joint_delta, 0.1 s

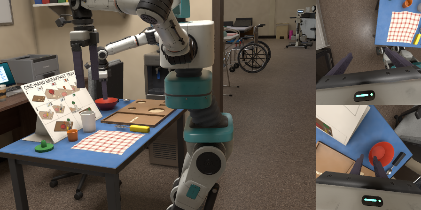R joints 92 48 -107 74 82 -77 11, 561 -412 862, 7 -22 -97, 29 -93 23, 37. L joints -6 119 24 113 123 -93 32, 348 366 1109, 0 0 -100, 0 -100 0, 128. Torso joints 362. Base. Camera -89 1482 1331, 17 -95 -26, -98 -17 -4

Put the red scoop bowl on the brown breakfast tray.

R469494501471492530487500 B500500500
